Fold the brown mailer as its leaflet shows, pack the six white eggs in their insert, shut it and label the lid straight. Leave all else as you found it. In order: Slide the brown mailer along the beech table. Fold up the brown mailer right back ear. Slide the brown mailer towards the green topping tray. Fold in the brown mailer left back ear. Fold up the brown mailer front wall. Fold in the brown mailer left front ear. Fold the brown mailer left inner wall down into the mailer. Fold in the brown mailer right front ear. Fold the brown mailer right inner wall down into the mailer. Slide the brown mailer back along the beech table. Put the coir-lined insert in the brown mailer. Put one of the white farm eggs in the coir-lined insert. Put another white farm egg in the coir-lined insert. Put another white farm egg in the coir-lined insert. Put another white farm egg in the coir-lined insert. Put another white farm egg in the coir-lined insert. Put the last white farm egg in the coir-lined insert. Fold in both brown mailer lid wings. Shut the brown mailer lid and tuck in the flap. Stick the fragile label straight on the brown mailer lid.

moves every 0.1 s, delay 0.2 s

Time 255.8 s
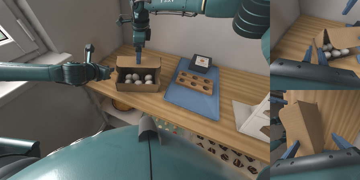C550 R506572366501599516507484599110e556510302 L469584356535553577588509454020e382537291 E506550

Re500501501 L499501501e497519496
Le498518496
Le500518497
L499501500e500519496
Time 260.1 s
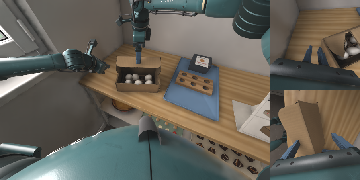C550 R506571366501599515506485599110e556510302 L462589370527564572580527446020e383542291 E506550

L490512523491507513500e515502516
L493511522490509511500e517505516
L496510520490511509500e518506516
L499510516490513508500e519504516
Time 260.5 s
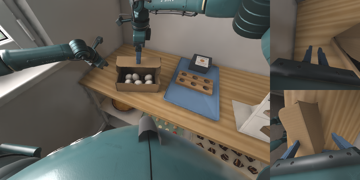C550 R506571366501599515506485599110e556510302 L457594381518576563569536437020e389543298 E506550

L503508514490515505500e518504514
L508506512490516502500e520503515
L511505510491517500500
L514502508492518497500
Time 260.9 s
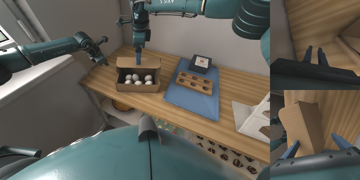C550 R506572366501599515506485599110e556510302 L456599389519586547551532420020e397546305 E506550

L516500506494519494500
L518499505496518493500
L519498504497517492500
L518496503499516491500e517502508
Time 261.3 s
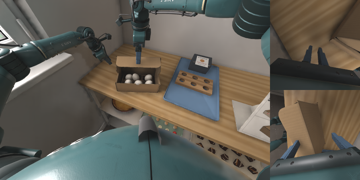C550 R506571366501599515506485599110e556510302 L462599392533590529528520406020e406547311 E506550

L517495503501515490500e515501507
L516495503502513490500e514502506
L514495503502511490500e513503505
L511495503502509492500
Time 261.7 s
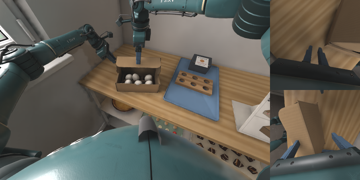C550 R506572366501599515506485599110e556510302 L470597393550585517507515401020e414549314 E506550

L510496502502507493500
L508497501502505495500
L504498501501503497500
hold
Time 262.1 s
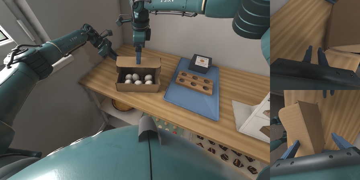C550 R506571366501599515506485599110e556510302 L476595394563577511495518402020e419550316 E506550

hold
hold
L511516497500499497480
L521530493500499494500
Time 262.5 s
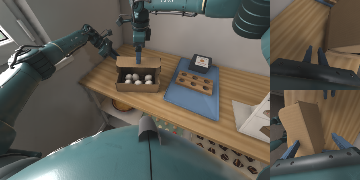C550 R506571366501599515506485599110e556510302 L477594394565575510493519402020e421550316 E506550

L520529490500500495500
R500502501501500500492 L513518488501500497500
R500507497 L509512487
R500513493502499500485 L507510487
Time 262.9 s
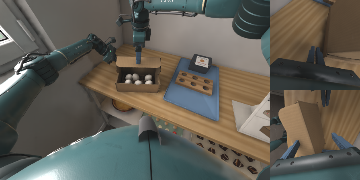C550 R506572366501599515506485599110e556510302 L483603392569571510494519402001e420557315 E506550

R500516492 L504506492
R500516492502500500487 L501503497499500500500
R499517492501500500500
R500517493501500500483
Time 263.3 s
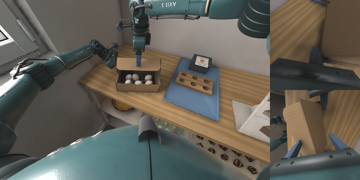C550 R506575363500599516505484599094e559510302 L486607387570570511495520402000e416559313 E506550

R500517493503500500500
R500516494506500499483
R500514494510501499500
R500514495513501499486
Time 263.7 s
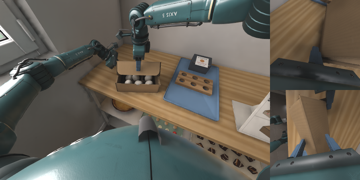C550 R505582358500598517505483598068e561510302 L486607387570570511495520402000e416559313 E506550

R500514496515500499500
R500514498516500499496
R500515498515500500500
R500517496513500500500
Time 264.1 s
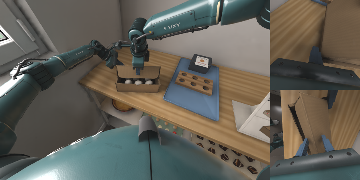C550 R505588355502593537504463593044e561504299 L486607387570570511495520402000e416559313 E506550

R500517495508500500500e492501501
R500517494503500500500e500509505
R500512496e502509505
R500505500500500500503
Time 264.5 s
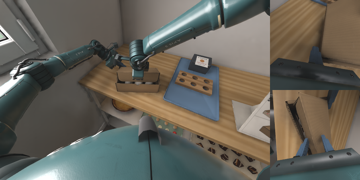C550 R505594353502586551504449586044e559502299 L486607387570570511495520402000e416559313 E506550

hold
R500501501
R500501502500501500497
hold
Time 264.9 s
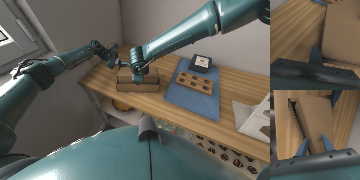C550 R505596351502586551504449586047e559504300 L486607387570570511495520402000e416560313 E506550

hold
hold
R500502496492500501513
R500504490485500501524
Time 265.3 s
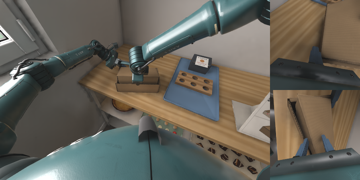C550 R505596351503586551504449586045e559504300 L486607387570570511495520402000e416560313 E506550

R500506488485499501500
R500509488487499501516
R500512491492500500500
R500515494
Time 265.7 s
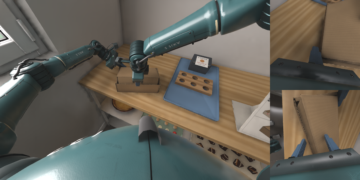C550 R505598348502593537504463593068e562507301 L486607387570571511495519402000e416560313 E506550

R500518495
R500517497
R500511499
hold
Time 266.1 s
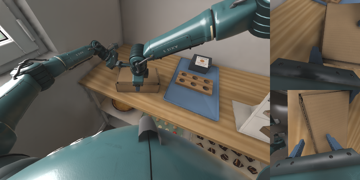C550 R505603345502595531504469595075e562510302 L486608386570571510495519402000e416560313 E506550

hold
R500503500
R500505500
hold
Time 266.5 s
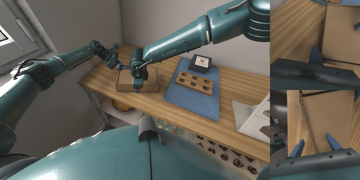C550 R505606345501595531504469595075e561512303 L486608387570571511495519402000e416560313 E506550

R500505500
hold
L500501500
R501501500499501500485 L499499501
R507484503503503499500 L493486504
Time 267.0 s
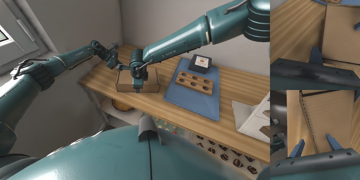C550 R505606345502595532504468595075e561512303 L486607387570571511495519402000e416560313 E506550

R516465506508506498477 L488472505
R532461511512507497500 L489464498499499500500
R548473515513508496500e529481486 L494464490497497501500
R557482518513508496500e543498490 L501468484494494502500e483478496
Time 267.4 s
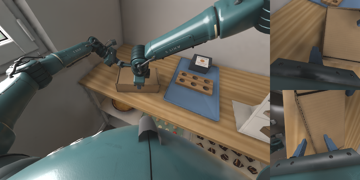C550 R508599346505593537507462592054e563506300 L484602388570571511495519402000e414557313 E506550

R560484518513508496500e552510492 L507473481491493503500
R560484517513508496500e550511489 L506484486493495502500
R560485518513508496500e547514487 L502495495
R560489518513508496500e546521486
